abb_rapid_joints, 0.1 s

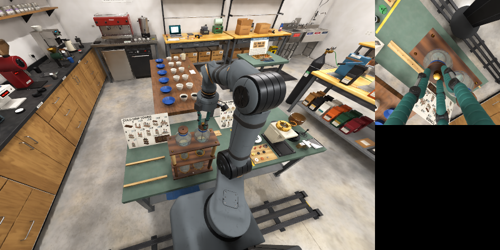R joints 29 -34 0 111 -23 80 -106, 473 -52 539, 3 -1 -100, -100 1 -3, 33. Torso joints 980. Base. Camera 18 150 1054, 66 -16 -73, -23 -97 0
MoveAbsJ [28.7,-34.3,0.2,110.7,-23.4,79.6,-106.0], vmax, fine, tool0;
g_MoveTo 33.1;
Set_torso [980.2];
Set_base [0.0,0.0,0.0];

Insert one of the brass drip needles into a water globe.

MoveAbsJ [28.3,-34.1,-0.5,106.3,-25.7,85.8,-108.2], vmax, fine, tool0;
g_MoveTo 32.9;
Set_base [0.0,-0.2,0.0];
